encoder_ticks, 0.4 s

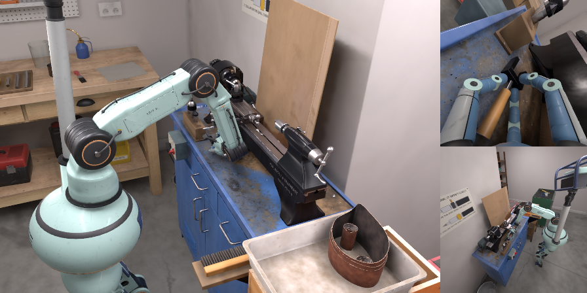R joints -10 60 96 97 61 -99, 512 322 870, 10 91 -40, 88 10 46, 24, tips 0 -21 147, 17 10 146, -15 11 145. Torso joints 312. Base. Camera -35 -1054 1755, 32 79 -52, 93 -37 0
1930,2732,3136,3153,2745,923,24,0,-21,147,17,10,146,-15,11,145,312,0,0,2048

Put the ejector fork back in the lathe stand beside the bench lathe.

1935,2726,3141,3148,2747,925,31,0,-22,147,18,10,146,-24,12,148,312,0,0,2048
